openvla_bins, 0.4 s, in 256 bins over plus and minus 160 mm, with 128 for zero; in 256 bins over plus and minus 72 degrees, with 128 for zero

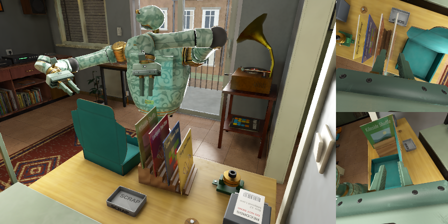R -438 -95 991, 74 64 -20, -51 34 -79, 28. L -90 -77 885, -2 100 1, -93 -3 36, 28. Base. Camera 662, 1 -91 -40

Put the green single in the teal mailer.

128 128 128 128 128 128 65 131 151 137 128 128 128 65 128 128 128
